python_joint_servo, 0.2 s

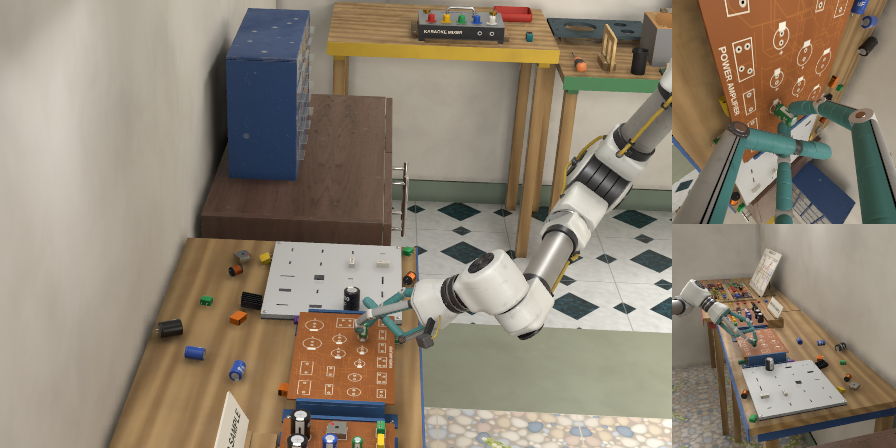R joints 18 29 -59 94 -21 -89 107, 564 -287 48, 55 -56 -62, 39 -48 79, 35, tips 0 46 164, 12 5 199, -11 7 198. Torso joints 523. Base. Camera 886 1218 1033, -15 -88 -45, -99 16 2
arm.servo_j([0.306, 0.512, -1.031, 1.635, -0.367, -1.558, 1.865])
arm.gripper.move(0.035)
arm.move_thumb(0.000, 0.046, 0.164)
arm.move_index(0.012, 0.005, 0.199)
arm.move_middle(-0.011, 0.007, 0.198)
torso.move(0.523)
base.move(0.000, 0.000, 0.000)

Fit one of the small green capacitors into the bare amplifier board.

arm.servo_j([0.304, 0.511, -1.031, 1.627, -0.366, -1.551, 1.868])
arm.gripper.move(0.020)
arm.move_thumb(0.000, 0.045, 0.165)
arm.move_index(-0.002, 0.003, 0.195)
arm.move_middle(0.002, 0.003, 0.194)
